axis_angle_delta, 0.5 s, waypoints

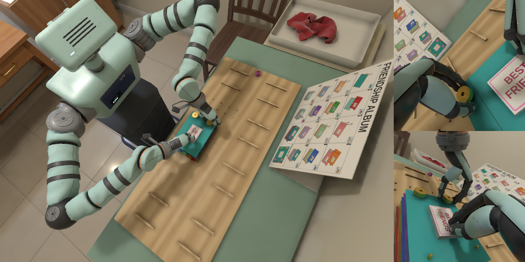R 511 -24 866, 0 48 -88, 62 69 38, 0, tips 12 35 104, 19 42 105, 3 41 104. L 546 77 859, -1 -1 -100, -100 1 1, 31, tips 13 -18 104, 18 -61 106, 4 -61 105. Base. Camera 739 -164 1551, -29 24 -93, 84 53 -13

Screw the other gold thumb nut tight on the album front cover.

right position: 0.0 0.0 -0.2; rotation: -0.46 0.89 -0.03 0.3; thumb: 0.0 0.2 -0.1; index: -0.1 -0.3 -0.1; middle: 0.0 -0.1 0.0
left position: 0.1 -0.1 0.2; rotation: 0.04 -0.02 1.00 24.8; gripper: 0.6; thumb: 0.0 -0.5 0.0; index: 0.0 0.8 0.0; middle: 0.0 0.8 0.0
base: 0.0 0.0 0.0
